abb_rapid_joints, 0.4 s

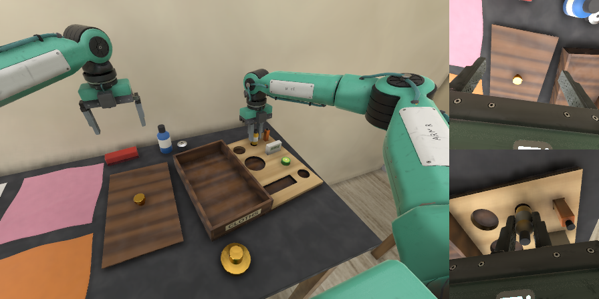R joints 99 43 -108 73 -77 87 -158, 682 -356 59, -13 0 -99, 10 -100 -1, 24. L joints 102 19 -90 71 99 -97 53, 688 80 207, 0 0 -100, 0 -100 0, 110. Torso joints 527. Base. Head -20 40. Camera 136 -30 527, 71 -26 -65, -35 -94 0
T_ROB_R: MoveAbsJ [98.7,43.1,-107.8,72.9,-77.0,87.2,-157.8], vmax, fine, tool0;
T_ROB_R: g_MoveTo 23.8;
T_ROB_L: MoveAbsJ [102.2,19.0,-90.0,71.2,99.5,-97.4,52.9], vmax, fine, tool0;
T_ROB_L: g_MoveTo 110.0;
Set_torso [526.5];
Set_base [0.0,0.0,0.0];
Set_head [-20.2,40.2];

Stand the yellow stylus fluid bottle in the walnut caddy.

T_ROB_R: MoveAbsJ [98.4,43.0,-107.8,72.9,-77.1,86.9,-157.7], vmax, fine, tool0;
T_ROB_R: g_MoveTo 21.0;
Set_base [0.1,0.0,0.0];
Set_head [-20.2,40.3];
